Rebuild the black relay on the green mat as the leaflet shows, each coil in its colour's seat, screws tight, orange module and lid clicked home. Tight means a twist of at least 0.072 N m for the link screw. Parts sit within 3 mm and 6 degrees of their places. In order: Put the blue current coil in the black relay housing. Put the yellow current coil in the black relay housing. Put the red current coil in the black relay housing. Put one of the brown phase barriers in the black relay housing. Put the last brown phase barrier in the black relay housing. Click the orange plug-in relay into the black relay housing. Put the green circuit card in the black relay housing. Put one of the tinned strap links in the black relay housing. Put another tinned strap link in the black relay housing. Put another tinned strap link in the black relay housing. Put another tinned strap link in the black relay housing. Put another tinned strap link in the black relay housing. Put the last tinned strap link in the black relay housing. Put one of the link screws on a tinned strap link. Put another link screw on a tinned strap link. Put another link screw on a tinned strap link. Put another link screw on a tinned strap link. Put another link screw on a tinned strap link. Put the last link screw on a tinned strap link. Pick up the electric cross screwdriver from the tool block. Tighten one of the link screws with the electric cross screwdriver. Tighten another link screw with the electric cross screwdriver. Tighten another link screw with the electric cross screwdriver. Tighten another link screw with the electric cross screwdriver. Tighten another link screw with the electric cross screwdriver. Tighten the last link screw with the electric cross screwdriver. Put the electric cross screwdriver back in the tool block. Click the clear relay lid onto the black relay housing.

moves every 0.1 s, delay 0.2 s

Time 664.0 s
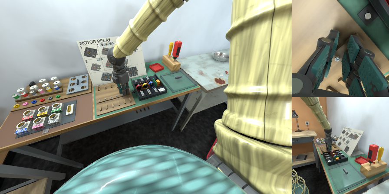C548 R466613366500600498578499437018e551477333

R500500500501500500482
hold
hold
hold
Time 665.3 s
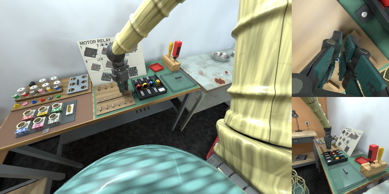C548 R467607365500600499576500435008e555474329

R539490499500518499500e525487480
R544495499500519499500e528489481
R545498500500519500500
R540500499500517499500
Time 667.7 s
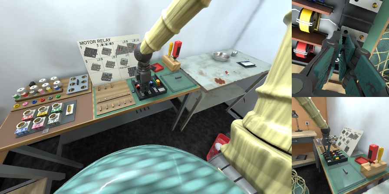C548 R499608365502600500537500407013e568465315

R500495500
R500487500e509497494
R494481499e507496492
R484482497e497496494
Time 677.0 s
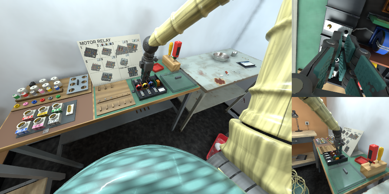C548 R500608396486599508535513407008e581478329

hold
R500503500
R500500500
R500499500501500496500
R499498500503500493500
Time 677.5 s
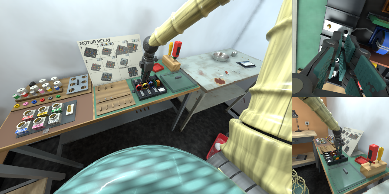C548 R500608395486599508535513407008e581478329

R498498499503500493500
R499498499503500494500
hold
hold
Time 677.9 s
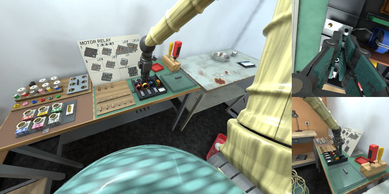C548 R499607395495599512536513408008e571473326

hold
R500500500
hold
R500501500
R500502500
R500503500
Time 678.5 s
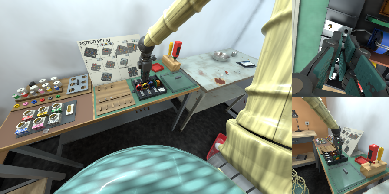C548 R499607395496599512536513408008e570473326

R499504500
hold
hold
R500502500500500500510
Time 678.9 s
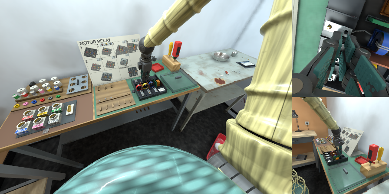C548 R499608396496599512536513408008e569473326

R500502500500500500505
hold
hold
R500497500
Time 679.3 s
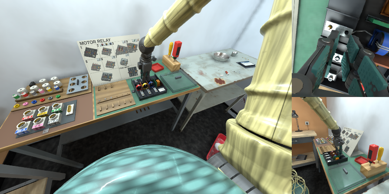C548 R499608396495599512537513408013e570473326

R500487499e506497495
R495480496e505495491
R487481490499500499500e497493491
R477488482498500499504e487493493
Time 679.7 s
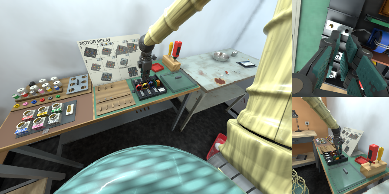C548 R499603395495599512536513408013e571472324

R467495475498500499500e477493495
R461499470497500499500e471494496
R459501468497500499500e469496497
R459502468496500499500e469497497
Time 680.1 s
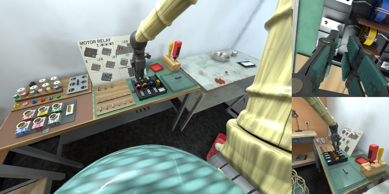C548 R486600385497600509537510407017e562469321

R460502468496500499500e469499498
R459502468497500499500e470499498
R458502468497500499500e469500498
R461504470496500499500e470502499
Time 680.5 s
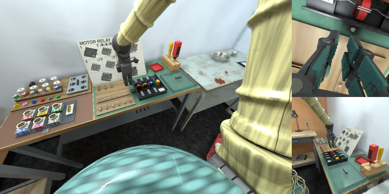C548 R468601371500600505537504407017e548467319

R464507472496500499500e471504500
R471511477e475505502
R481515485498500500500
R490515492
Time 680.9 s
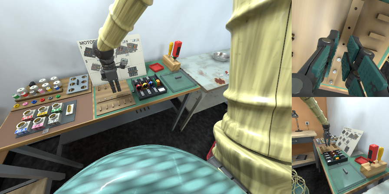C548 R454603360502600501537500407017e537468319

R497512498
R500507499
R500503500
hold
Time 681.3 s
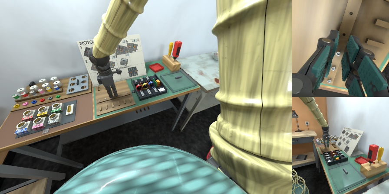C548 R450609357501600499537499407017e530470320

hold
hold
R501505499
R501511499
R501510499
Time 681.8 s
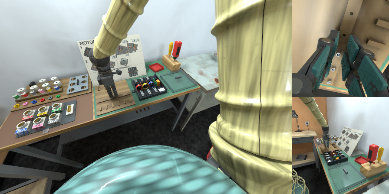C548 R450609357501600499537499407017e530470321

R500505499
hold
hold
R500500500500500500483
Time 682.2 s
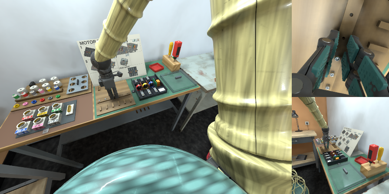C548 R450613357501600499537499407017e528471321

hold
R500500500
hold
hold
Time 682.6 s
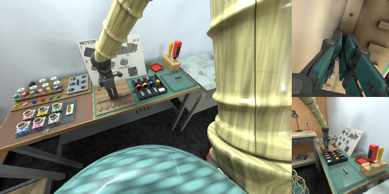C548 R450613357501600499537499407008e528471321

hold
R500497500
R500493500
R500488500
R501484500e511495496
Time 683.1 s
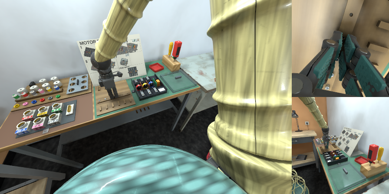C548 R450613357501600499537499407008e529471321

R509480502e520493495
R521478504e528491493
R535483507e536491494
R545490509e541492496
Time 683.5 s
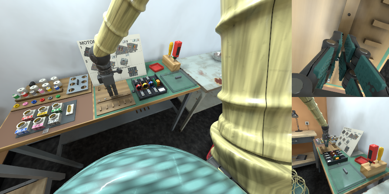C548 R452606357501600499537499407008e534469319

R550496510500500500500e543495497
R551498511e541497497
R551499510e540498496
R551500510e540499495
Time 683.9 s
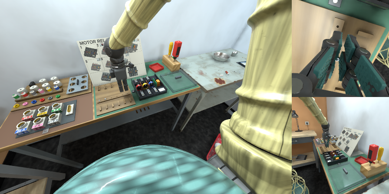C548 R470601361500600499537499407008e551466317

R551500511e540501494
R550500510e539502494
R544501509
R537504508
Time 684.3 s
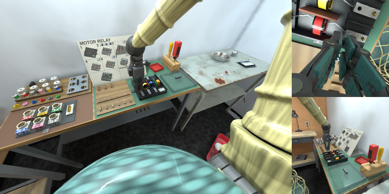C548 R495601366500600499537499407008e574466315

R525508506500500499500
R514509503
R505506501
hold
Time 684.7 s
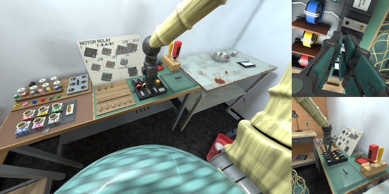C548 R509603368500600499537499407008e582467314

hold
R500500500
hold
R500502500500500499500e499502503
